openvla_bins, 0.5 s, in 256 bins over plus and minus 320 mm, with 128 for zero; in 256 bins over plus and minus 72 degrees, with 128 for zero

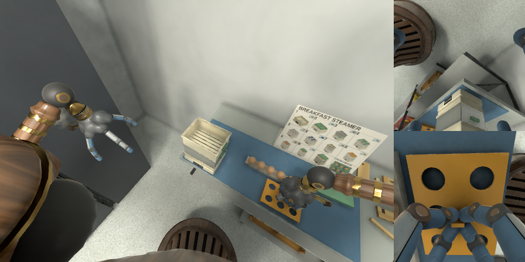R 447 340 767, 0 61 79, -98 17 -13, 10, tips 0 -15 178, 14 -2 177, -2 15 177, -15 2 177. L -379 41 719, 27 56 78, -76 -37 53, 195, tips 0 110 179, 110 0 179, 0 -110 179, -110 0 179. Base. Camera 1690, 0 -61 -79

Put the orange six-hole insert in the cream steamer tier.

128 125 125 128 128 128 0 128 128 128 128 128 128 128 128 128 128 128 128 128 128 128 128 128 128 255 128 128 128 128 128 128 128 128 128 128 128 128 128 128 128
